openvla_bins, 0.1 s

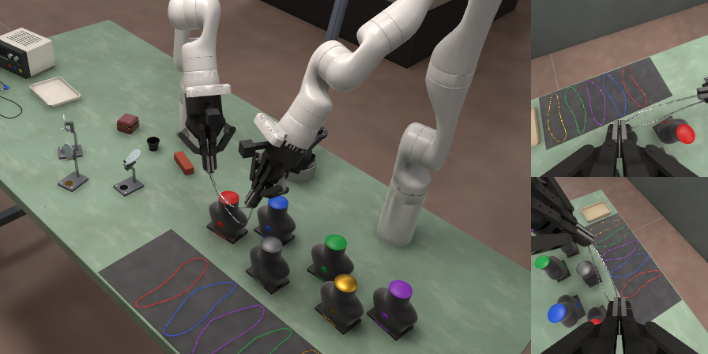R -120 -34 1234, 8 98 18, -95 13 -28, 1. L -22 39 1172, -50 78 38, -41 -59 69, 1. Camera 1039, 9 -77 -63

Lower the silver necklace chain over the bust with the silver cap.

136 127 129 128 127 128 0 136 127 129 128 131 130 1
